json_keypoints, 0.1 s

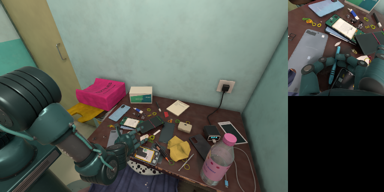R 331 -431 11, 71 29 -64, 54 -80 24, 3, tips 0 -13 129, 35 102 129, 12 7 131, -12 10 131, -35 100 132. Camera -33 -712 621, 74 34 -58, 38 -92 -5
{"arm": {"points": [245.5, -464.9, 88.5, 324.4, -421.4, 8.4, 337.0, -440.0, 14.0], "thumb": [0.0, -12.9, 128.6], "index": [34.5, 102.5, 129.0], "middle": [11.5, 6.7, 130.7], "ring": [-11.5, 10.3, 130.9], "little": [-34.5, 100.0, 131.6]}}

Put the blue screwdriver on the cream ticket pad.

{"arm": {"points": [245.1, -464.1, 86.4, 324.9, -421.6, 6.9, 335.8, -437.7, 11.7], "thumb": [0.0, -7.9, 128.6], "index": [34.5, 102.6, 128.9], "middle": [11.5, 4.5, 130.6], "ring": [-11.5, 4.3, 130.9], "little": [-34.5, 102.8, 128.8]}}
